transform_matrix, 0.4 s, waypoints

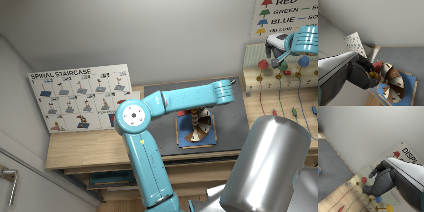R 500 -213 1142, 0 0 -100, 100 0 0, 16, tips 15 25 124, 15 69 125, 7 44 74. L 481 69 1008, 0 0 -100, -68 -73 0, 23, tips 15 -28 125, 24 -66 125, 6 -66 126. Base. Camera -28 191 1953, 51 0 -86, -24 -96 -14
right matrix: 0.004 1.000 0.000 0.500 1.000 -0.004 0.002 -0.213 0.002 0.000 -1.000 1.142; gripper: 0.016; thumb: 0.015 0.025 0.124; index: 0.015 0.069 0.125; middle: 0.007 0.044 0.074
left matrix: 0.733 -0.681 -0.001 0.481 -0.681 -0.733 0.001 0.069 -0.002 0.000 -1.000 1.008; gripper: 0.023; thumb: 0.015 -0.028 0.125; index: 0.024 -0.066 0.125; middle: 0.006 -0.066 0.126
base: 0.000 0.000 0.000

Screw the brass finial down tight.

right matrix: 0.004 1.000 0.001 0.500 1.000 -0.004 0.002 -0.212 0.002 0.001 -1.000 1.142; thumb: 0.016 0.025 0.124; index: 0.015 0.068 0.125; middle: 0.007 0.043 0.074
left matrix: 0.729 -0.685 0.001 0.480 -0.685 -0.729 -0.001 0.069 0.001 0.000 -1.000 1.007; gripper: 0.019; thumb: 0.015 -0.032 0.125; index: 0.024 -0.063 0.125; middle: 0.006 -0.062 0.126
